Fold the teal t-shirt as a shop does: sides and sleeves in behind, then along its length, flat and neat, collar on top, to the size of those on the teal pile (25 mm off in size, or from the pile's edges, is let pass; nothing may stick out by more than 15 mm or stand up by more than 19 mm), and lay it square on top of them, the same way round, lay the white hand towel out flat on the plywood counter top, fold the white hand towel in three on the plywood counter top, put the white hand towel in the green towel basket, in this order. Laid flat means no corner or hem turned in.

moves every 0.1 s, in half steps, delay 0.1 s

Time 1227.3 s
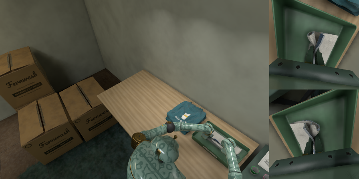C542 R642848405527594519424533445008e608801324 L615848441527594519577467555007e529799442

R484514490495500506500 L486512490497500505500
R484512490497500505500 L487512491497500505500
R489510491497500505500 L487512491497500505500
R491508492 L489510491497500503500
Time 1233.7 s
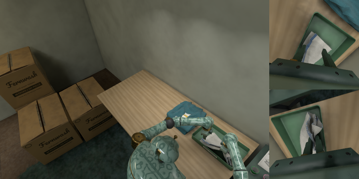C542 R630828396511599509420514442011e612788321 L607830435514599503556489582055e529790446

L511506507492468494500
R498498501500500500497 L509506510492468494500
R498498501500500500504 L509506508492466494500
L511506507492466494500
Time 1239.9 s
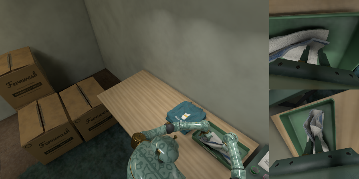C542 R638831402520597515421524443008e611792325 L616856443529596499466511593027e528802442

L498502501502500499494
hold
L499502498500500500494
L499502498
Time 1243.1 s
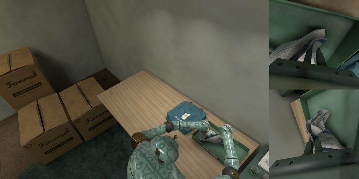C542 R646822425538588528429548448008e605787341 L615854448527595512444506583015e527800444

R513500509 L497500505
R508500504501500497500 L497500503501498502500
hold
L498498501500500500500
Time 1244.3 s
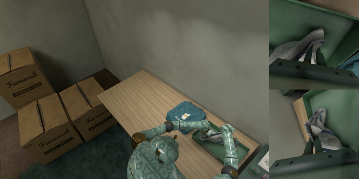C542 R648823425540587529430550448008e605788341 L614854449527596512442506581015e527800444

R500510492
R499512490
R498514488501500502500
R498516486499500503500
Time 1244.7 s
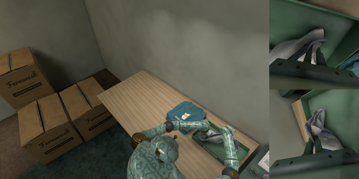C542 R648826423540587529429549449008e606790339 L614854449527596512442506582015e527800444

R495518485
R495522483499500503500
R496524480
R493526479497500505500
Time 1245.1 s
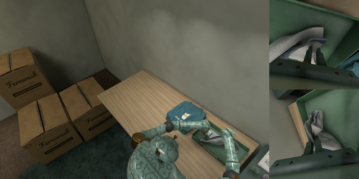C542 R648831420538588528429547448008e607793336 L614854449527596512442506582015e527800444

R490532476494502508500
R487534473494500508500
R487534471494500508500
R485534471494500508500
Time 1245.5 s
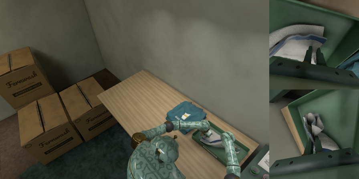C542 R645838414533591524426541447008e607796332 L614854449527596512442506582015e527800444

R483532472494500508500
R482530474494500508500
R483526478494500506500
R485526479494500506500
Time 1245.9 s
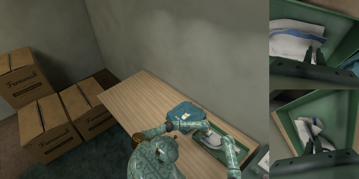C542 R642845409528594520424535445008e608800328 L614854449527596512442506582015e527800444

R486524481494500508500
R485520484496500508500
R485516484495500506504
R485514486495500506500
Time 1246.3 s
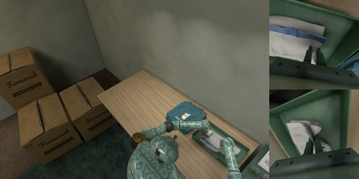C542 R639850405524596517422529444008e608802326 L614854449527596512442506582015e527800444

R488514487495500506500
R488512489497500505500
R489508491497500505500
R494504494
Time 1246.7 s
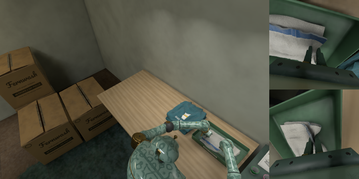C542 R636853402520597515421525443008e607803324 L614854449527596512442506582015e527800444

hold
hold
hold
R498498501498500501540 L497496503503500501535
R498496501497500503540 L495494506
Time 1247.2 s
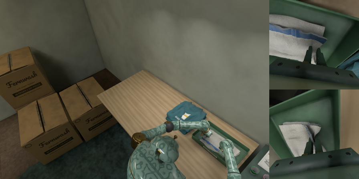C542 R636853402519597514421524443013e607803325 L614854449526596513442505582015e527800444

R498494501495500506537 L495494506505498503500
R500492500496500508500 L495494506505498503500
R500492500496500508500 L495492504505498503500
R499494503495498506500 L497492503
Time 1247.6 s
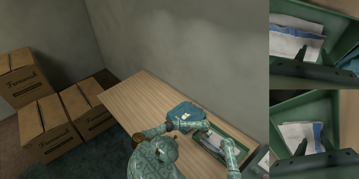C542 R636852402514598511420518443050e607801327 L613853450524596517441501581050e527799445

R498494501 L499492503503500501500
R499492498 L498490501
hold
R500496500
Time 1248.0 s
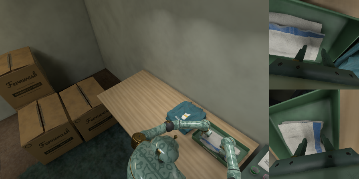C542 R636851402513599510420516442050e607800328 L613851451524596518441500581050e528798445

hold
hold
R499492498 L500492500
R499484498 L500486500
R500480500 L497480499
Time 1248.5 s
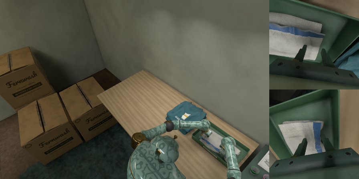C542 R636850403513599510420516442050e607800328 L613850451524596518441500581050e528797445

R498476501 L497476499
R498472501 L500470500
R499468498 L500466500
R499462498 L500462500
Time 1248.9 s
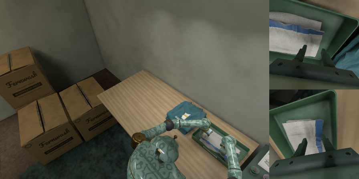C542 R636844403513599510420516442050e608797328 L613845451524596518441500581050e528795446

R499458498 L497460499
R497456499 L497456499
R497454497501500497500 L497452499501500497500
R495450491503502495500 L492450496503500495500
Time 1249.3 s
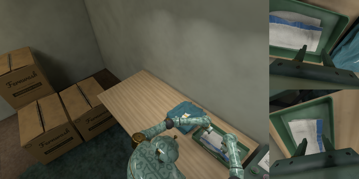C542 R636835402514599510420517442050e610792328 L613836451524595518441500581050e528791448

R491448486505502494500 L486448494503500495500
R490448480505500494500 L479448494503500497500
R489448478505500494500 L477448493503500497500
R488452476505500494500 L477450493503500497500
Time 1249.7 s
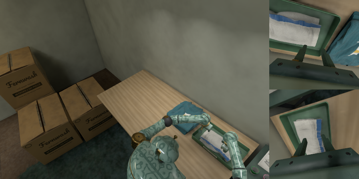C542 R634824399518597513421523443050e613787322 L609824450528594520441500581050e524788453

R487456477503500495500 L477454494501500497500e486474521
R489460478501500497500 L481460493501500497500
R490466482501500497500 L483466493501500497500
R495480489 L491480497
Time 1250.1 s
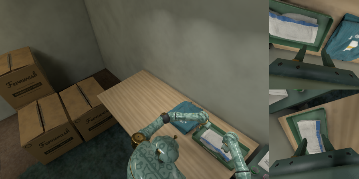C542 R632815394522596515422527444050e614782316 L605815448530593522441500581050e521783457

L496494499
hold
hold
R489492493502500499540 L484492496500500500540
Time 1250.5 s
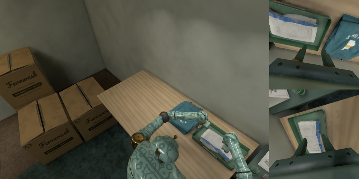C542 R631813393522596515422527444050e614782316 L604813448530593522441500581050e521783457

R479484488502500499540 L470486492502500499540
R473480481502500499540 L457480490501500497540
R470478478501500497525 L453478489499500498521
R467476475 L447476491
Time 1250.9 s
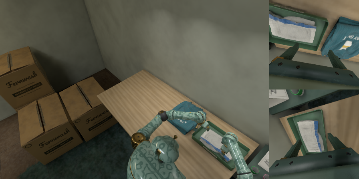C542 R627810390523596517422529444106e615779312 L597810446532592522442500581110e515781462

R463474474 L442474489500500500500
R460472473502500499500 L436472488502500499500
R460470471501500497500 L433470487
R460470471501500497500 L433468487500500500500
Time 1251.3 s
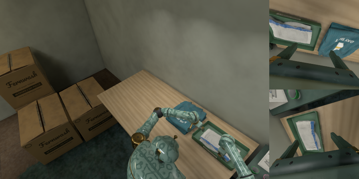C542 R619804385525595518423531445110e616774306 L584805444533592523442500581110e507775469

R460470471 L433470487500498500500
R460472471502500499500 L438472488502498499500e464472518
R462474472 L440472487
R467476475499500498500 L444474488500500500500
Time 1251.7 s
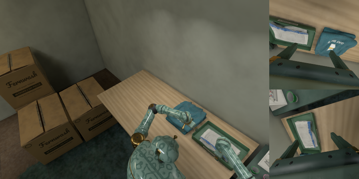C542 R610798378526594520423533445110e615767301 L570799441534591525441500581110e498769473

R470478478499500498500 L449476491
R473480481502498499500 L458480492500500500500
R479484486 L466484492
R489490491500500500500 L480490496
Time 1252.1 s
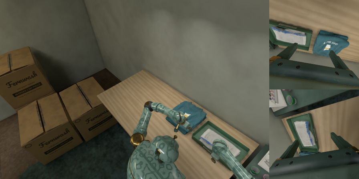C542 R604794374527594521424534445110e615763298 L560794439534590525441500581110e491763475

hold
hold
hold
R497500499
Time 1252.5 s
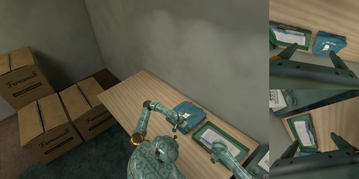C542 R603793373527594521424534445110e615762298 L558793439534591525441500581110e491763475

hold
hold
hold
hold
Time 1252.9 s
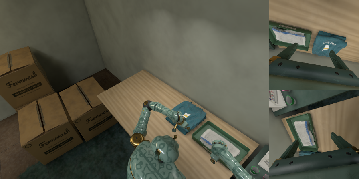C542 R603793373527594521424534445110e615762298 L558793439534591525441500581110e491763475

hold
hold
hold
hold
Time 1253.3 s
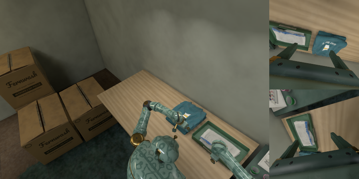C542 R603793373527594521424534445110e615762298 L558793439534591525441500581110e491763475

hold
hold
hold
hold
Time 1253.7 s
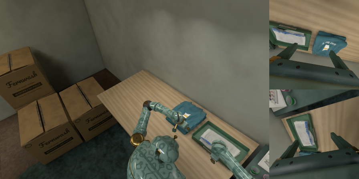C542 R603793373527594521424534445110e615762298 L558793439534591525441500581110e491763475

done
